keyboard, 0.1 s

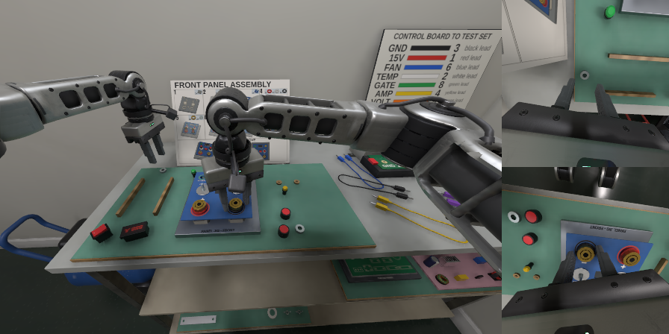R -35 297 260, 0 100 0, -92 0 -39, 39. L -304 295 453, 0 100 0, -12 0 -99, 39. Base. Camera 375, 0 60 80, 100 0 0

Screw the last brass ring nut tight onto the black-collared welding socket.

R> e9 x18
